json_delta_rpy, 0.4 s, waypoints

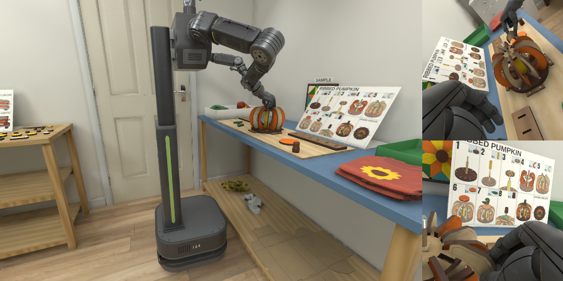R 441 -162 952, 25 34 -91, 86 -51 4, 0, tips 13 34 104, 20 46 105, 5 47 104, -9 36 47, -18 35 43. L 486 212 1060, 0 0 -100, -33 94 0, 14, tips 13 -26 105, 20 -53 105, 5 -53 105, -8 -34 56, -18 -33 50. Base. Camera -162 -1119 1088, 26 92 -28, 96 -28 -1

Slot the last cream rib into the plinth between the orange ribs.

{"right": {"position": {"x": 2.0, "y": 5.3, "z": -7.3}, "rotation": {"roll": 0.1, "pitch": 0.0, "yaw": -0.3}, "thumb": {"thumb_x": 5.8, "thumb_y": 34.7, "thumb_z": -21.9}, "index": {"index_x": -3.9, "index_y": -18.9, "index_z": -9.8}, "middle": {"middle_x": -1.4, "middle_y": -16.5, "middle_z": -10.3}, "ring": {"ring_x": -0.2, "ring_y": 0.2, "ring_z": -0.2}, "little": {"little_x": 0.3, "little_y": 0.0, "little_z": -0.1}}, "left": {"position": {"x": -0.1, "y": 0.2, "z": 0.1}, "rotation": {"roll": -0.1, "pitch": 0.0, "yaw": 0.0}, "thumb": {"thumb_x": 0.0, "thumb_y": 0.5, "thumb_z": 0.0}, "index": {"index_x": 0.6, "index_y": -0.9, "index_z": 0.2}, "middle": {"middle_x": -0.1, "middle_y": 0.2, "middle_z": 0.0}, "ring": {"ring_x": 0.0, "ring_y": 0.0, "ring_z": 0.1}, "little": {"little_x": 0.1, "little_y": 0.0, "little_z": 0.1}}}
